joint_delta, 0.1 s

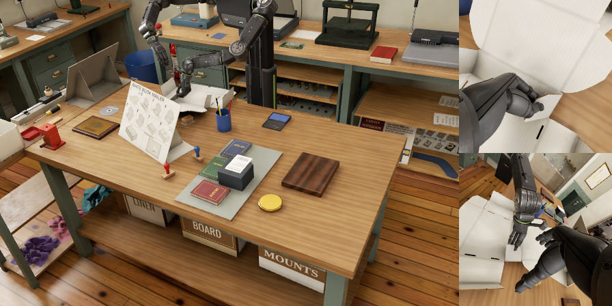R joints 99 45 -117 81 135 -49 -66, 560 -186 245, 0 0 -100, 17 99 0, 81, tips 13 -10 103, 18 89 104, 3 89 106, -10 90 102, -24 88 86. L joints 50 1 -72 60 34 -66 143, 572 -86 65, 20 -69 -70, -30 -72 62, 0, tips 14 -34 104, 18 -44 106, 4 -41 103, -10 -39 101, -24 -40 92. Torso joints 892. Base. Camera 1925 1622 1155, -58 -57 -58, -66 75 -7

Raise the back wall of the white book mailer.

R500500500499500500500500t500500500i499500500m500500500r500500500l501499500 L517477507445520519456500t500467480i498520490m500510494r500501499l500500500 B500500500
